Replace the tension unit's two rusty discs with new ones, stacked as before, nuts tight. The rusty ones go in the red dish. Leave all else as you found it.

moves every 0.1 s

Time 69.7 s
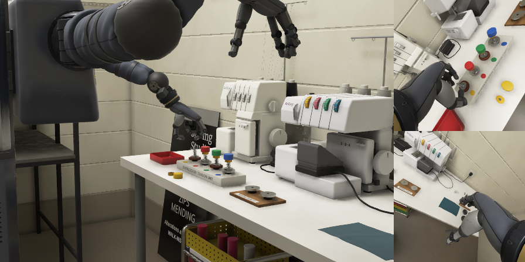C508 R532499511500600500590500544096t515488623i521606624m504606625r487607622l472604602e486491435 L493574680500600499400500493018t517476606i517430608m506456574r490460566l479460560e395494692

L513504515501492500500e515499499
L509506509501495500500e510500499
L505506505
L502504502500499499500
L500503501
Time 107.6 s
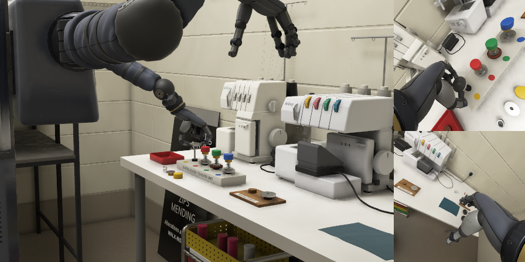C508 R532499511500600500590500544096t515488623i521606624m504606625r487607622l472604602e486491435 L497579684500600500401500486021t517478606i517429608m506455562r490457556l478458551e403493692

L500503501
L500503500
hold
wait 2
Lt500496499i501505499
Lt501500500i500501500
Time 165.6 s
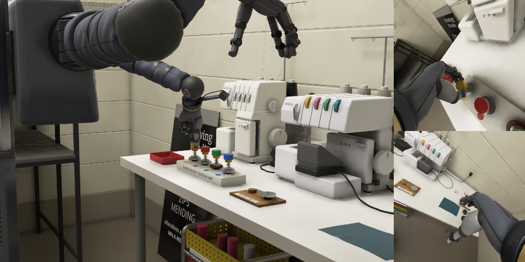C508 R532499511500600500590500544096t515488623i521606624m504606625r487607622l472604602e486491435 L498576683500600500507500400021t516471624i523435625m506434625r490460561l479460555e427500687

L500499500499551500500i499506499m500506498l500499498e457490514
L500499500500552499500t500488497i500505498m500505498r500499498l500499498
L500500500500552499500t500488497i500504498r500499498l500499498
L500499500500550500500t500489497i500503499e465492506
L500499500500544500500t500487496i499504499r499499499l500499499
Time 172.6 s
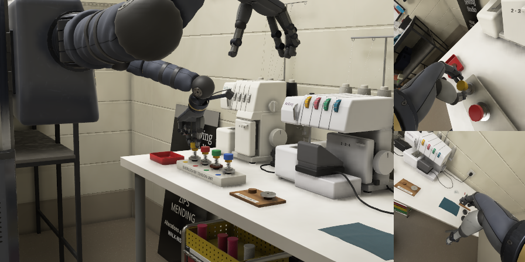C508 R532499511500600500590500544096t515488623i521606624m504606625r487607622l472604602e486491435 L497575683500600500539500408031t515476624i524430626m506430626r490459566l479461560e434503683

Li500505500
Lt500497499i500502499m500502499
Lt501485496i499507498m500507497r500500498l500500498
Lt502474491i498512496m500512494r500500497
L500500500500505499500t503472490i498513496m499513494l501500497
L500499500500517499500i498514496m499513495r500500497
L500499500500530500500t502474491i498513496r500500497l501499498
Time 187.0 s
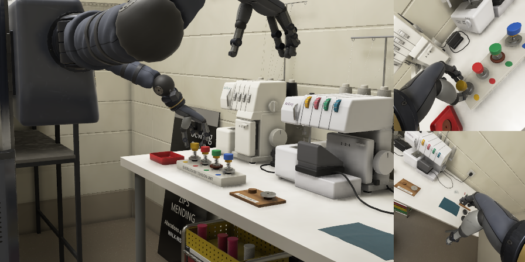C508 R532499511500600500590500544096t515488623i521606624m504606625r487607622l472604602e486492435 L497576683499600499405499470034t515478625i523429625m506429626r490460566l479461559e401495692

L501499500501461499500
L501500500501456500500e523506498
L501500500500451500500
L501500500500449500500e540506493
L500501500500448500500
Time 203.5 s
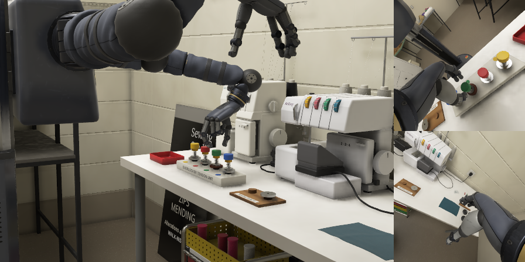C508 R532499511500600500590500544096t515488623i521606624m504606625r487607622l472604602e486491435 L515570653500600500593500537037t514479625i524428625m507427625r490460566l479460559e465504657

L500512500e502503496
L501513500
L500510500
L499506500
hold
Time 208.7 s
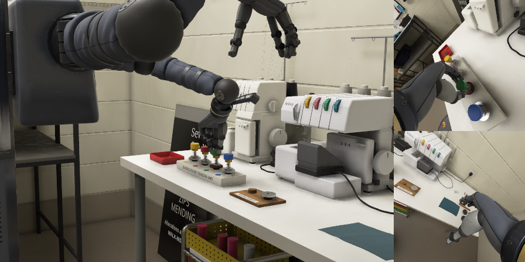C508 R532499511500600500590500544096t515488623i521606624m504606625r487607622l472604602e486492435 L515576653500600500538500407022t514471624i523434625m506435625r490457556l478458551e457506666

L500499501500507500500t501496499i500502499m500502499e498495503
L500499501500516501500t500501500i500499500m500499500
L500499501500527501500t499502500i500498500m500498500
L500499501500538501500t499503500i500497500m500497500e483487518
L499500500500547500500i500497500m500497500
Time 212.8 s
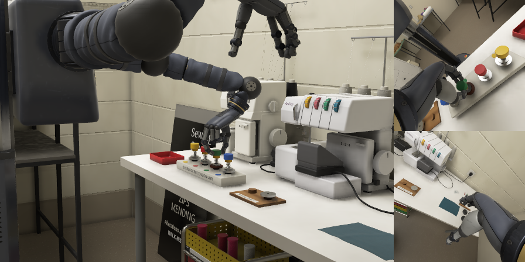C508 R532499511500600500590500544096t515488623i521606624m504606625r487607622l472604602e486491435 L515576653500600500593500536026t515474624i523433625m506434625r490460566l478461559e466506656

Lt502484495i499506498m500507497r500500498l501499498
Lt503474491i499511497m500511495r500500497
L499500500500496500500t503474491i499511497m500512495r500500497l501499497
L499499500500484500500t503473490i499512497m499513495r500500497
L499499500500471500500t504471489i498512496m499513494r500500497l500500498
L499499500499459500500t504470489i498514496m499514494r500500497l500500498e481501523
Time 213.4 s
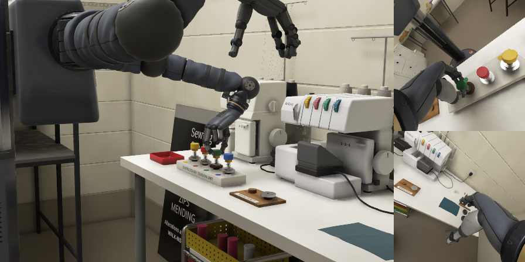C508 R532499511500600500590500543096t515488623i521606624m504606625r487607622l472604602e486491435 L515576653500600501583500556021t514471624i524435625m506436624r490460562l479460556e464508658

L499499500499451500500t503474490i498512496m500512495r500500497l500500498
L499499500500448500500t503477492i499510497m500510496r500500497l500499498
L499499500500448500500t503481494i499508498m500509497l500499498e456499539
L499499500499448499500t502484496i499507499m500507498r500499498l500499498
L499499500499447499500t502486496i499506499l500499498e452494534
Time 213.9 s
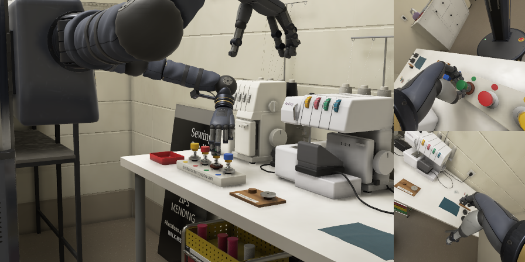C508 R532499511500600500590500544096t515488623i521606624m504606625r487607622l472604602e486491435 L515576653500600501504499600022t514471624i524435625m506435625r490459558l479459552e445508676

L499499500500447499500t502488497i499505499m500506498r500499498
L499500500500449499500t502490497m500505498r499499499
L500499499499455499500t502491498i499504499r499499499e469484516
L500500499499460499500r499498499e482475510
L500500500500465500500t502489497
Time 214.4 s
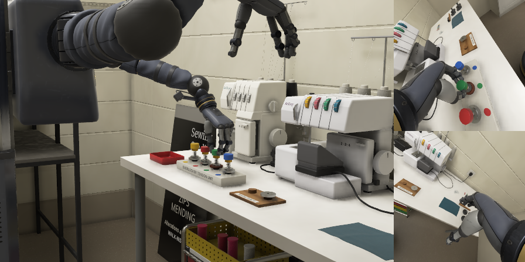C508 R532499511500600500590500543096t515488623i521606624m504606625r487607622l472604602e486491435 L515576653500600500431499572023t515472624i524434625m506435625r490458556l478458551e427500687

L500499500500472500500t502487496i499505498m500506498
L500499499500476500500t502486496i499506498
L500499499500478499500t502484496i499507498m500507498e507472496
L500499499499479500500t502481495i499509498m499509497
L500499499499477500500t503480494
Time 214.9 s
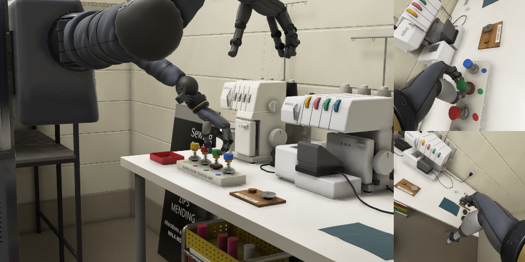C508 R532499511500600500590500544096t515488623i521606624m504606625r487607622l472604602e486491435 L515576653500600501405500532022t515472624i523434625m506435625r489457556l478458551e428487686

L500500499500473500500t503481495i499508498
L500500500500471500500t503484495i499507498m500507497
L500499500500469500500t503487497i499505499m500505498e504514499
L501499500500462500500t503489497
L501499500500453500500t502490498i499505499
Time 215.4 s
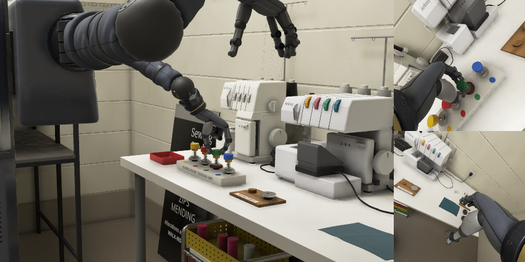C508 R532499511500600500590500544096t515488623i521606624m504606625r487607622l472604602e486492435 L515576653500600500404500473022t515472624i523434625m506435625r489457556l478458551e429493686

L501500500500448500500t502490498i500504499m500504499e530512486
L501500500500447500500t502491498
L501499500501447501500e538511477
L501500500500447501500t502492498i499502499m501503499
L501500500500447501500m501502499e533513474
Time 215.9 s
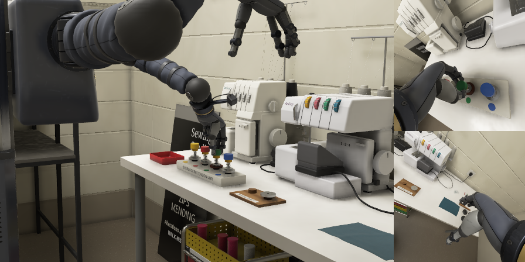C508 R532499511500600500590500543096t515488623i521606624m504606625r487607622l472604602e486491435 L515576653501600499467500406023t514473624i524435625m506436625r489457556l478458551e446500676

L500499500500448501500t503492498r500500501
L500499500501455501500t503490498m500503499
L500500500500464501500t504487497i500505499m499505498e517510482
L500500501500478501500t504485496m499507497
L500499501i499506498r500500499
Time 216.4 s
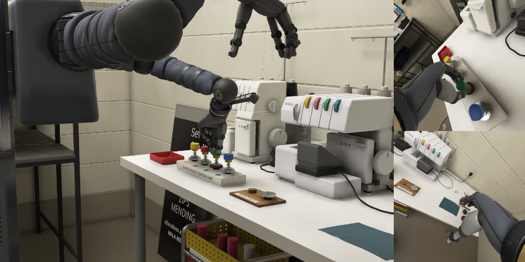C508 R532499511500600500590500543096t515488623i521606624m504606625r487607622l472604602e486491435 L515576653500600500537500407022t514472624i524435625m506435625r490457557l478458551e457506666

Lm500506498
Lt504487497
Lt503490497i500504499m500505498
L500499501499502500500t501496499i500502500m500502499
L500499501499506500500t500501500i500499500m500499500
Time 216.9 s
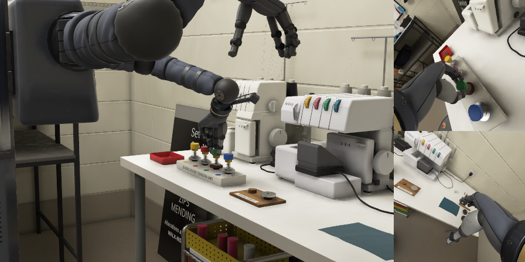C508 R532499511500600500590500543096t515488623i521606624m504606625r487607622l472604602e486491435 L515576653500600500537500407023t514473624i524434625m506435625r490457556l478458551e457506666

L500499501500515500500t500502500i500498500m500498500
L500500501500526501500t500503500i500497500m500497500
L499500500500537501500t500503500i500497500m500497500e484487517
L499500500499546500500i500499500
L499500500499550500500i500499500m500497500r500501502l500501502
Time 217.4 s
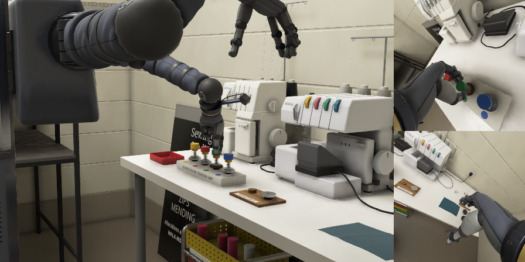C508 R532499511500600500590500544096t515488623i521606624m504606625r487607622l472604602e486491435 L515576653500600500483500402031t514477624i523431625m506431625r490457556l478458551e450501674

L498500500500551500500r500501504l500501503e465487526
L499500500500551500500t501500500i500499500r500503505l501503504
L500500500500551500500i500499500r500501506l501501505e464488521
L500500500500552500500
L499500500499551500500m501500500r500500504l500500503e472486512
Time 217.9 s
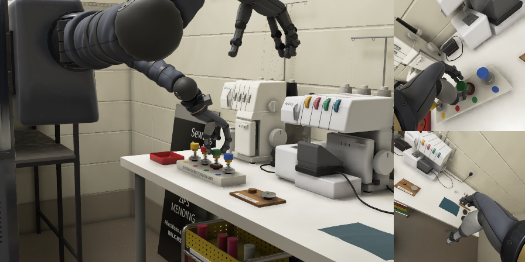C508 R532499511500600500590500544096t515488623i521606624m504606625r487607622l472604602e486491435 L515576653500600501409500458033t515477624i524430625m506429625r490459563l479461557e432495685

L499500501499542500500r500500502
L501500501499532500500l500500502
L501500501499528500500r500500501e503477497
L500499500499526500500
L501498501500522499500
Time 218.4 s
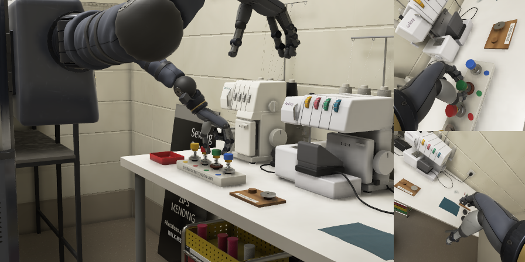C508 R532499511500600500590500544096t515488623i521606624m504606625r487607622l472604602e486492435 L514576653499600500402499520033t515477624i524430625m507429625r490460566l478461560e429484685

L501499501500520499500e499503501
L500500501500519500500
L499501501500519500500e490532507
L500501500500519500500
L500500500500525500500e496536501
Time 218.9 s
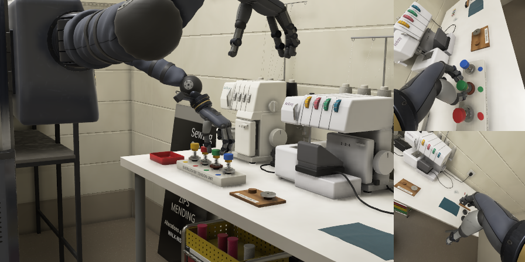C508 R532499511500600500590500544096t515488623i521606624m504606625r487607622l472604602e486491435 L515576653500600500415500553033t515477624i524430625m507429625r490460566l478461560e427493687

Re500500500 L500499499500534500500e502542497
L499501501500540500500
L500501500500546500500
L501499500500550499500
L500500499500552500500
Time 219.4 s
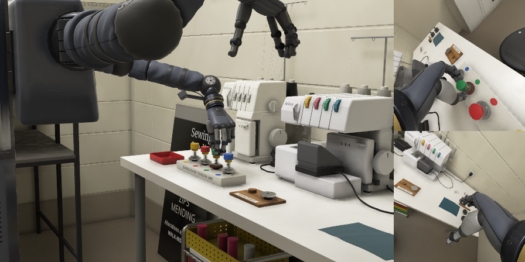C508 R532499511500600500590500544096t515488623i521606624m504606625r487607622l472604602e486491435 L515576653500600500475500597033t515477624i524430625m507429625r490460566l478461560e436509681

L500499499501552500500e547501469
L500500500501552500500
L500499501501552500500e545494462
L500499500501552500500
L501499501502550500500
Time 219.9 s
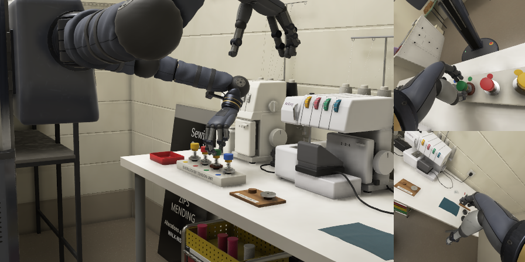C508 R532499511500600500590500544096t515488623i521606624m504606625r487607622l472604602e486491435 L515576653501600499558501582033t515477624i524430625m507429625r490460566l478461560e459508664

L500500501502543500500
L501499502502533500500e514493483
L500499502502518500500
hold
hold
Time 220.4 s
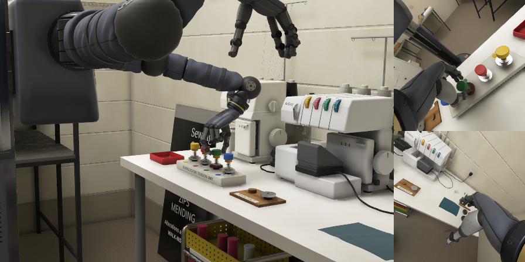C508 R532499511500600500590500543096t515488623i521606624m504606625r487607622l472604602e486491435 L515576653500600500593500537033t515477624i524430625m507429625r490460566l478461560e465507656

hold
Lt500495500i500504500m500505500
hold
Lt500495500m500505500
Lt500499499i500499500m500501499
Lt501485496i499505499m499507497r500500498l501500498
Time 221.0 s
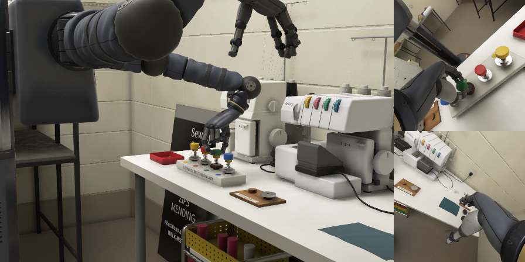C508 R532499511500600500590500544096t515488623i521606624m504606625r487607622l472604602e486491435 L515576653500600500593500537026t515474625i524433625m507433625r490460566l478461560e465507656

Lt503472490i499512497m499513495r500500497
L500500500500497500500t504465485i498516495m499516493r500500497l501500497
L500499500500486500500r500500497
L499499500500473500500t504468487m499516493r500500497l501500498
L499499500500461500500t504472489i498514495m499514494r500500497l501500498
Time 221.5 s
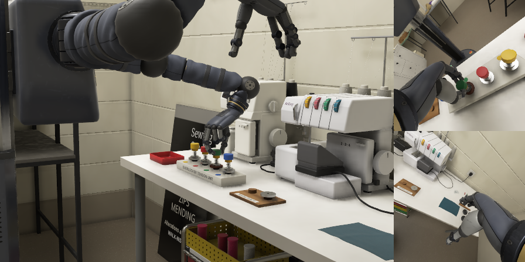C508 R532499511500600500590500544096t515488623i521606624m504606625r487607622l472604602e486491435 L515576653500600501583500555021t515471624i523435625m506435625r490460562l479461556e464508658

L499499500499452500500t503476492i499511497m500511496r500500497l500500498e475501531
L499499500499448499500t502480494i499509498m501509497l500500498
L499499500500448500500t502483495i499507498m501507497r500499497l500500498
L499499500500448500500t502486496i499506498m500507498l500499498e455498537
L500500500500448499500t502488497i499505499m500505498r500499498
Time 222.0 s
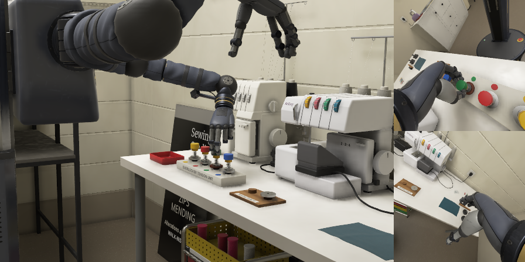C508 R532499511500600500590500544096t515488623i521606624m504606625r487607622l472604602e486491435 L515576653499600501506499600022t515471624i524435625m507435625r490459558l479460553e445508676

L500499500500448499500t501490498i499504499l500499499e453492529
L500499500499449499500t501488497i499505499m500506498r500499499l500499499
L500500500499454499500t501487496i499506498e469487516
L500500500500460499500r499499499l500499499e479476511
L501500500500464500500t501487496m499507497r499499499
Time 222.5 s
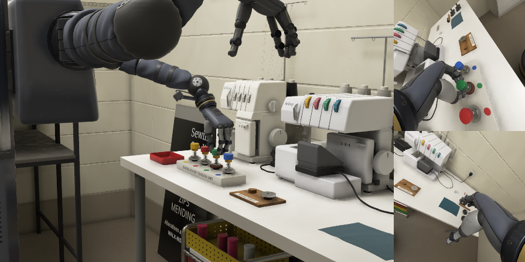C508 R532499511500600500590500544096t515488623i521606624m504606625r487607622l472604602e486491435 L515576653500600501427499568022t515472624i524434625m507434625r490458556l478459551e426501687

L501499500499470500500t502484496i498508498m499509497
L501499500499475500500t502479493i498510497m499510496
L501499500500476500500t502478493m500510496e507476497
L500499500500476500500t502479493
L500499500500475500500t502480494m500509497
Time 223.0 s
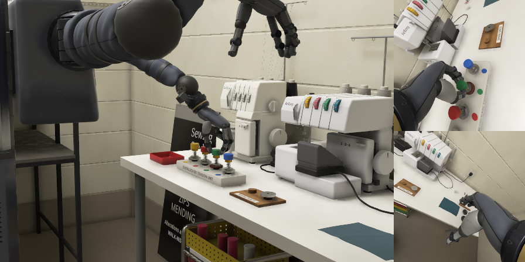C508 R532499511500600500590500543096t515488623i521606624m504606625r487607622l472604602e486491435 L515576653500600500403500526021t515471624i523435625m506435625r490457556l478458551e427489687

L500499500500473500500
L501499500500471500500t502482495i499509498m499508497
L501499500500467499500t502484495i499508498e506513499
L501499500500459500500t502485496i499507498m500507497
L501499501500451500500t502486496m500506498e525511489
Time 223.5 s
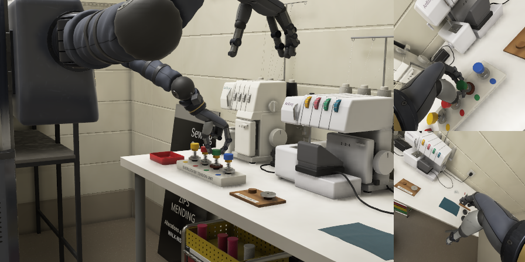C508 R532499511500600500590500544096t515488623i521606624m504606625r487607622l472604602e486491435 L515576653500600500405499467022t515472624i524435625m506435625r490457556l478458551e429496686

L501499501500448500500i499506498
L501499501501448500500t502486496m500505498
L501499501501447500500e537511477
L501499501500447500500
L501499501500447501500e532512474
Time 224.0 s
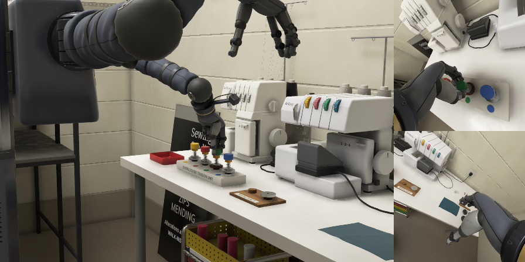C508 R532499511500600500590500544096t515488623i521606624m504606625r487607622l472604602e486491435 L515576653501600500464500407022t515473624i524435625m506436625r490457556l478458551e447502676

L500499501500450501500t502484496m500505498
L500499501501458501500
L500499501500469501500
L500499501500483500500
hold
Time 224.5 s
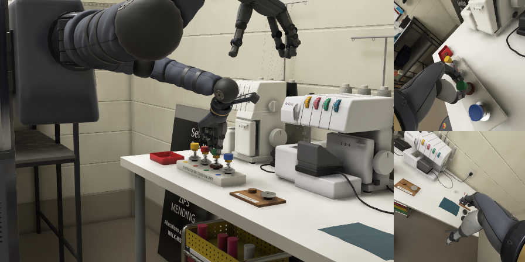C508 R532499511500600500590500543096t515488623i521606624m504606625r487607622l472604602e486491435 L515576653500600500538500407022t513472624i524435625m506435625r490457556l478458551e456509666

Lt504484496m500506498
hold
Lt503490498i499504499m500504499
L500499501499503500500t500498500i500501500m500501500e500494502
L500499501499509500500t499501500i500499500m500499500
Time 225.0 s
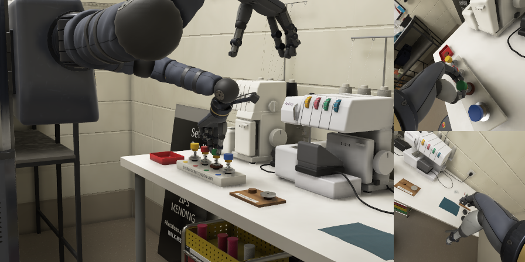C508 R532499511500600500590500543096t515488623i521606624m504606625r487607622l472604602e486491435 L515576653501600500537500407023t514473624i523435625m506435625r490457556l478458551e456508667

L500499501500519501500t500502500i500498500m500497500
L500500501500530501500t500503500i500496500m500496500
L499500500500541500500
L499500500499548500500i500499500e474484524
L499500500499551500500
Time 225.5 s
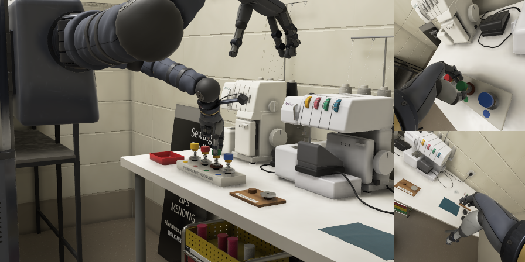C508 R532499511500600500590500544096t515488623i521606624m504606625r487607622l472604602e486491435 L515575653500600500477500403031t514477625i524431625m506431626r490457556l478458551e448502675

L500500500500551500500i500500501m500499499r500502503l500501501
L500500500500551500500t501501500i500499501m500499500r500502506l501502505e464490522
L500500500499551500500i500499500r500500505l501501504
L499500500499551500500i500499500r500500503l501502504e468486516
L499501500499548499500r500500502l501502503
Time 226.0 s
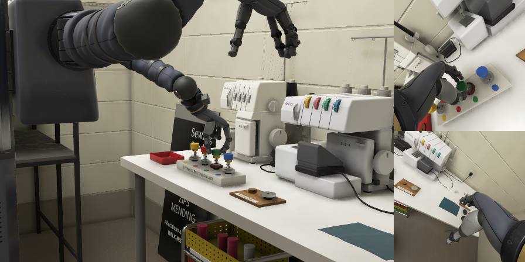C508 R532499511500600500590500543096t515488623i521606624m504606625r487607622l472604602e486491435 L515576653499600500407499463033t514477625i524430625m507430626r490459561l478460555e430496686

L500500501499540499500i500499500r500500502e488482504
L501500501499532500500r500500502l500500502
L501499500499528500500r500500502
L501499500500525500500r500500502l500500501
L501499502500522499500l500500501
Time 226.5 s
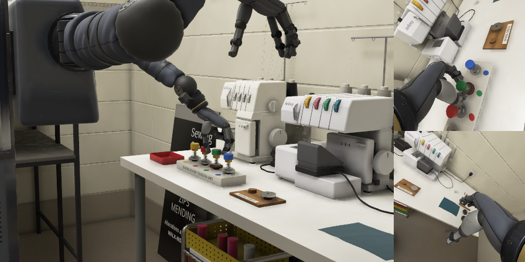C508 R532499511500600500590500544096t515488623i521606624m504606625r487607622l472604602e486492435 L515576653499600500403499523033t515477625i524429625m507430626r490459565l478461558e428487686

L501500502500521499500r500500501e498512502
L500500501500521500500r500501501e492526505
Re499500500 L499500500500521500500e492530504
L499500500500526500500e495536501
L500500500500534500500e503540496
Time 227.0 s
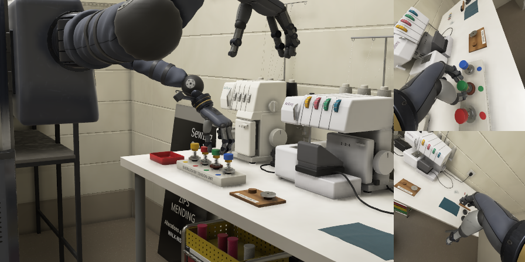C508 R532499511500600500590500544096t515488623i521606624m504606625r487607622l472604602e486491435 L515575653500600500420500560033t515477625i524429625m507430626r490460566l478461559e426499687

L499501500500540500500
L500500500500545500500
L501499500500550500500
L501500499500552500500
L500500499501552500500e547502469
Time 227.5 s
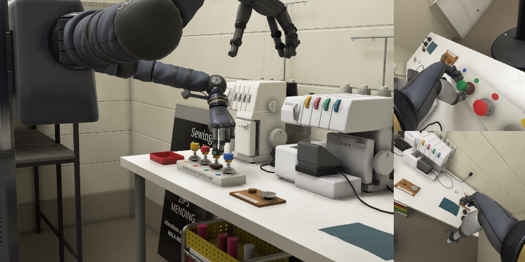C508 R532499511500600500590500543096t515488623i521606624m504606625r487607622l472604602e486491435 L515575653500600499483501599033t515477625i524429625m507430626r490460566l478461559e441510678

L500500500501552500500
L500499500501552500500e543493463
L500500500501552500500
L501498501502551500500
L500499501502544500500e523493474
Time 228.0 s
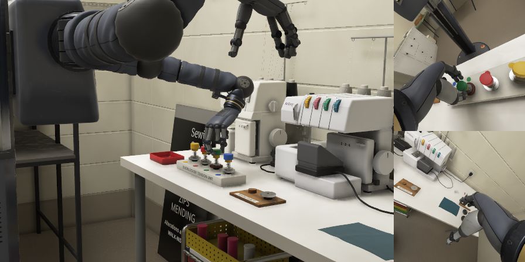C508 R532499511500600500590500543096t515488623i521606624m504606625r487607622l472604602e486491435 L515576653500600498571501571033t515477625i524429625m507430626r490460566l478461559e462509660

L500499502502534500500
L500499502501519500500
hold
L501500501501501500500
hold
